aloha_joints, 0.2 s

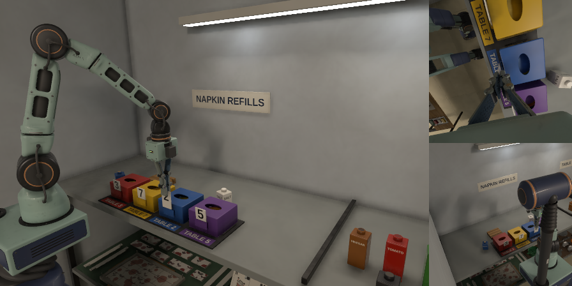R joints 22 9 -9 124 2 47 -122, 348 -187 129, 0 0 -100, 100 0 0, 2. Torso joints 337. Base. Camera -323 -917 562, 77 58 -27, 60 -80 -3
[0.379, 0.157, -0.162, 2.164, 0.032, 0.824, -2.134, 0.01, 0.337, 0.000, 0.000, 0.000]

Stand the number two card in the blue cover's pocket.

[0.376, 0.166, -0.159, 2.155, 0.034, 0.823, -2.128, 0.00, 0.337, 0.000, 0.000, 0.000]
